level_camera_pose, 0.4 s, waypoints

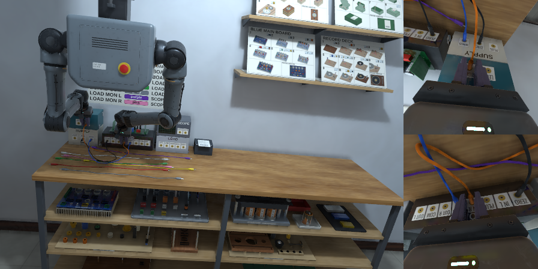R -411 693 1737, -3 90 43, -100 0 -6, 20. L -643 593 1723, -3 91 42, -100 -1 -6, 20. Base. Camera 1549, 4 32 95, 99 -11 0
R397673684497590543400500494020 L339648681497591542400499494020 B500500500

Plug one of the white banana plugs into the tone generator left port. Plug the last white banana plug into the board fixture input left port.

R400666675505591542401500511020 L339642672489591541403499476020
